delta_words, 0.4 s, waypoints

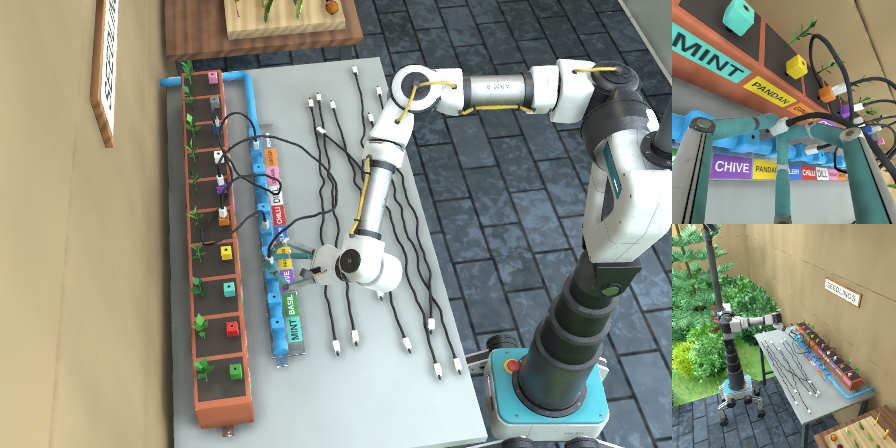R -145 1392 1009, -79 43 42, 25 -40 88, 10, tips 0 -14 198, -6 7 193, -10 4 198. Base. Camera 2294, 0 78 62, 100 0 0

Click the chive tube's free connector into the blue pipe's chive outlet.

R down 10 away 1 tipaway 0 open 32t500529488i479478484m541480475 B500500500
